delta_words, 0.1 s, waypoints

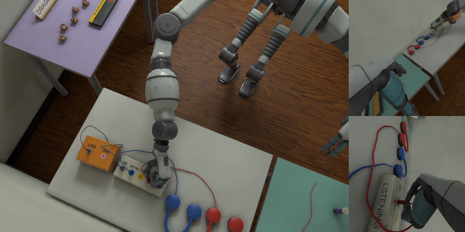R -114 1271 142, -66 60 -45, 50 -8 -86, 0, tips 26 43 133, 28 68 136, 9 56 79. L 651 1104 301, 0 100 0, 61 0 79, 119, tips 21 13 152, 30 -130 154, 6 -130 154. Base. Camera 2106, 0 94 33, 100 0 0

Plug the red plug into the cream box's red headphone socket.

R up 2 tipaway 0t501504498i500496498m500499500 L right 0 B500500500
